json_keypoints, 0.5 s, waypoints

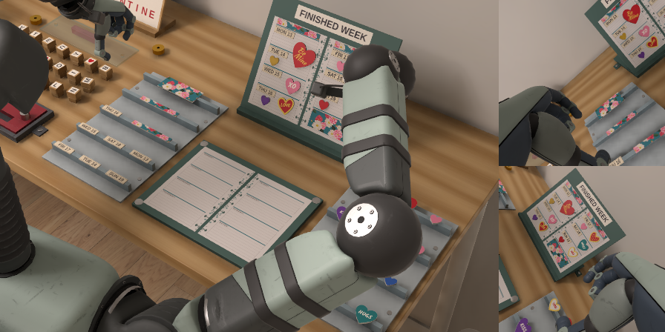R 544 -263 201, -7 14 -99, 97 24 -3, 33, tips 13 6 97, 13 65 91, 5 37 63, -8 34 56. L 551 191 195, -1 -15 -99, -100 6 1, 31, tips 13 -6 100, 14 -62 92, 5 -37 63, -8 -34 56. Base. Camera -338 -545 1011, 63 34 -70, 47 -88 0
{"right": {"points": [551.8, -280.2, 319.4, 518.3, -269.3, 201.7, 569.6, -256.5, 200.2], "thumb": [12.6, 5.6, 96.7], "index": [13.2, 65.2, 91.3], "middle": [4.7, 36.9, 63.0], "ring": [-8.3, 33.9, 55.8]}, "left": {"points": [552.5, 208.7, 313.6, 525.3, 192.4, 195.1, 576.3, 189.5, 194.8], "thumb": [13.3, -5.6, 99.6], "index": [13.8, -61.8, 91.6], "middle": [4.8, -36.9, 62.7], "ring": [-8.4, -34.1, 55.5]}, "base": [0.0, 0.0, 0.000]}

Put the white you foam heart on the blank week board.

{"right": {"points": [601.6, -299.7, 214.7, 563.6, -279.0, 100.4, 604.9, -258.4, 99.7], "thumb": [13.1, 11.9, 90.8], "index": [13.5, 63.1, 90.5], "middle": [4.9, 36.9, 61.8], "ring": [-8.3, 34.0, 54.8]}, "left": {"points": [564.6, 256.9, 211.7, 543.8, 224.5, 96.8, 577.5, 220.8, 96.7], "thumb": [14.3, -20.4, 90.5], "index": [14.1, -54.5, 91.5], "middle": [4.8, -36.9, 62.6], "ring": [-8.4, -34.2, 55.5]}, "base": [0.2, 0.2, 0.000]}
